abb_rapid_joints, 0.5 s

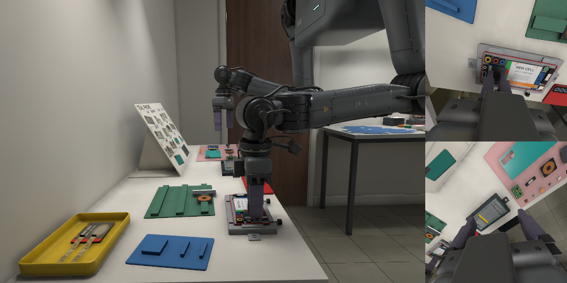R joints -14 7 -6 127 13 -112 25, 330 -250 163, 0 0 -100, -50 -87 0, 94. L joints -24 -2 3 114 6 -89 -9, 289 266 35, 0 0 -100, 0 -100 0, 14. Torso joints 558. Base. Camera 377 775 273, 0 -99 -17, -100 0 -3
T_ROB_R: MoveAbsJ [-14.5,6.9,-5.6,126.7,13.4,-112.2,24.8], vmax, fine, tool0;
T_ROB_R: g_MoveTo 94.0;
T_ROB_L: MoveAbsJ [-24.3,-1.6,3.0,113.7,5.6,-89.4,-9.3], vmax, fine, tool0;
T_ROB_L: g_MoveTo 14.2;
Set_torso [558.3];
Set_base [0.0,0.0,0.0];

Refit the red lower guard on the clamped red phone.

T_ROB_R: MoveAbsJ [-14.4,7.0,-5.6,126.6,13.4,-112.2,24.8], vmax, fine, tool0;
T_ROB_L: MoveAbsJ [-22.0,0.3,-0.5,115.2,2.7,-93.2,-11.8], vmax, fine, tool0;
T_ROB_L: g_MoveTo 54.2;
